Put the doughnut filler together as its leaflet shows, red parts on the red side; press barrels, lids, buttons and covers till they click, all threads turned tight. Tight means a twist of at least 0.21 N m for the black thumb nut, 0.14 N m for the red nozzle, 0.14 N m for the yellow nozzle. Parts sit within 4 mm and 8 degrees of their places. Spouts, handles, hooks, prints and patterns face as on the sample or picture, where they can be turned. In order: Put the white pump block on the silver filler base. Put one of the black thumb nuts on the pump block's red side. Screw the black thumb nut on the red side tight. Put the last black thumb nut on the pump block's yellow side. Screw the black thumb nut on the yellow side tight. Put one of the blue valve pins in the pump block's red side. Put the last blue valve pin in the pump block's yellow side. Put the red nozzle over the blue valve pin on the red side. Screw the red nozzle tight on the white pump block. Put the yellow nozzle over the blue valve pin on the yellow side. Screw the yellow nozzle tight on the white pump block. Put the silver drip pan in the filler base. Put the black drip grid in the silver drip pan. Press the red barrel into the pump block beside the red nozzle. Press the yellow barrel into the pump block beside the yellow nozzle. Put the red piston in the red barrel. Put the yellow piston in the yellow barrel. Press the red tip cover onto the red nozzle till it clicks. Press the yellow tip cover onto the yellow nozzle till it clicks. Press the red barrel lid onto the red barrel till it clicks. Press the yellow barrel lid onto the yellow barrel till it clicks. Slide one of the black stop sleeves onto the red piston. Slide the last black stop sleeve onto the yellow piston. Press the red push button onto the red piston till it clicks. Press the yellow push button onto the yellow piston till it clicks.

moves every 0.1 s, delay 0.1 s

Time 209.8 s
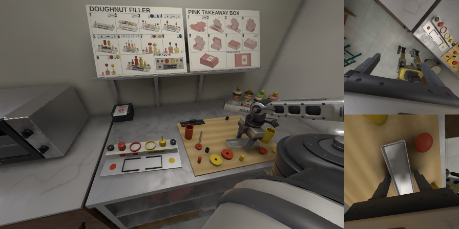C536 R589616347500600500509500400055e612526288 L416506256500600500580500561110e405476189 E462536

R500500500500500500460
R500500500500500500490
R500500500500500500490
R500500500500500500490
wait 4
R500490500
R500478500
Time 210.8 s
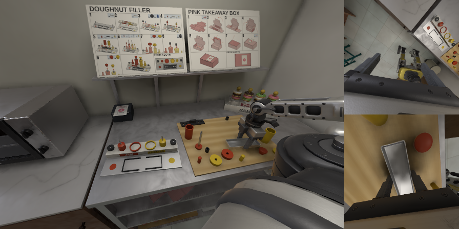C536 R589614347500600500509500400049e612526287 L416506256500600500580500561110e405476189 E462536

R498469499e503498489
R496463498e503498488
R494461498e503497488
R491461498e502499492
